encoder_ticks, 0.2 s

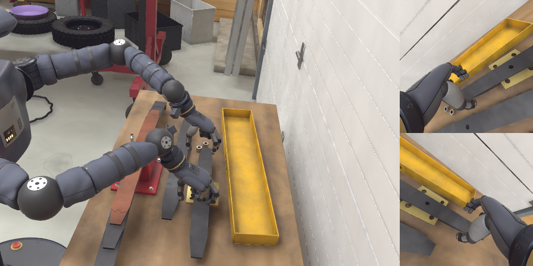R joints 90 26 -84 76 -120 70 -127, 698 -104 117, 2 4 -100, 100 2 2, 62, tips 15 8 124, 24 85 125, 6 85 125, -10 40 63, -22 39 55. L joints 101 32 -102 80 70 -61 59, 690 148 117, 2 -4 -100, -100 -3 -2, 63, tips 15 -8 125, 24 -85 125, 7 -85 126, -10 -41 62, -21 -40 57. Torso joints 595. Base. Camera 730 -985 892, -4 85 -53, 99 10 8
3074,2343,1092,2911,688,2841,602,62,15,8,124,24,85,125,6,85,125,-10,40,63,-22,39,55,3202,2409,885,2963,2844,1358,2719,63,15,-8,125,24,-85,125,7,-85,126,-10,-41,62,-21,-40,57,595,0,0,2048

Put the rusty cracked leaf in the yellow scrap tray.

3091,2368,1092,3049,677,2909,698,62,15,9,124,24,86,125,6,86,125,-10,40,65,-21,39,59,3233,2503,891,3115,2829,1314,2765,62,15,-8,125,24,-85,125,7,-85,126,-10,-41,64,-22,-40,58,595,0,0,2048
